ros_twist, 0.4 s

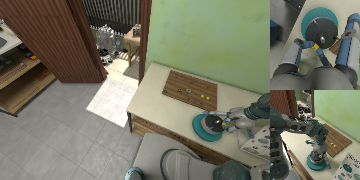R 379 -215 931, 0 0 -100, 99 -15 0, 15, tips 0 -16 157, 118 0 144, 0 19 157, -121 0 141. Base. Camera 5 192 1542, 51 23 -83, 41 -91 0

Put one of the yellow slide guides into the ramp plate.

twist: {linear: {x: -0.001, y: -0.011, z: -0.005}, angular: {x: -0.08, y: 0.00, z: 0.43}}
gripper: {position: 0.012}
thumb: {thumb_x: 0.000, thumb_y: 0.000, thumb_z: 0.000}
index: {index_x: 0.000, index_y: 0.000, index_z: 0.000}
middle: {middle_x: 0.000, middle_y: 0.000, middle_z: 0.000}
ring: {ring_x: 0.000, ring_y: 0.000, ring_z: 0.000}
cmd_vel: {linear: {x: 0.000, y: 0.000}, angular: {z: 0.000}}
